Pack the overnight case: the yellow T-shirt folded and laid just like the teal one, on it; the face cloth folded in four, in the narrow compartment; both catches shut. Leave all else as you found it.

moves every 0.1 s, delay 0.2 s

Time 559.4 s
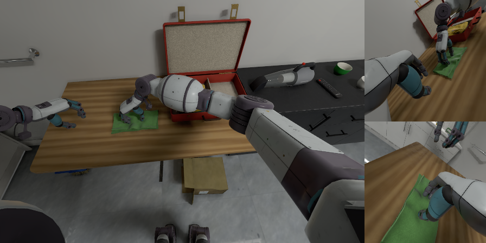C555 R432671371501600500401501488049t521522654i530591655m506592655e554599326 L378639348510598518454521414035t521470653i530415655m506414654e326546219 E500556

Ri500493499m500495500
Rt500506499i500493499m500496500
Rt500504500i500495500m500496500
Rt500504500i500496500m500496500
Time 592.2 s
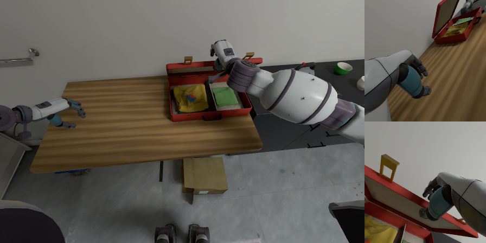C556 R536605407492576564491436576040t521528653i530588655m506588655e639585288 L378639348510598518454521414035t521470653i530415655m506414654e326546219 E500556

R502516484504500500500
R502516486504500500500t501501500
R502517487504500501500
R501517487503500501500
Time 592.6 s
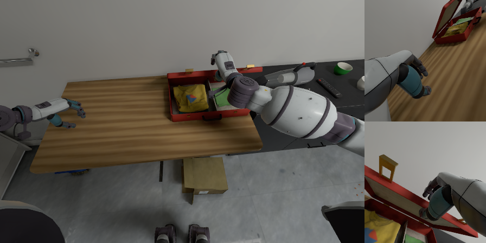C556 R537611399492573568492431572040t521527653i530588655m506588655e642589281 L378639348510598518454521414035t521470653i530415655m506414654e326546219 E500556

R501517488503500500500
R501515489503500500500e501507490
R501516490503500500500e501506491
R501514492503500501500
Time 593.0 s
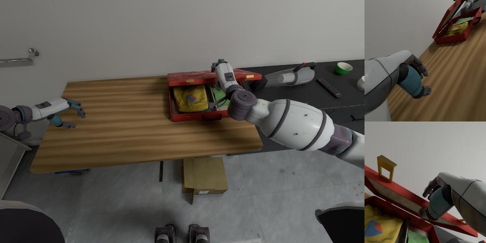C556 R537618394492569572492428568040t522528653i530588655m506588655e642593275 L377639348510598518454521414035t521470653i530415655m506414654e326546219 E500556

R501514492503500501500
R501512493502500500500t500501501
R500512494502500500500
R500510495502500500500t499502500
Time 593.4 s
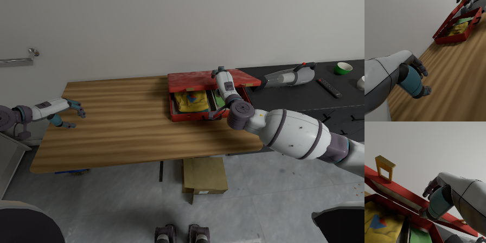C556 R538624391491566575493425565040t522527653i530588655m506588654e642596271 L378639348510598518454521414035t521470653i530415655m506414654e326546219 E500556

R500509496
R500505498501500500500
hold
hold
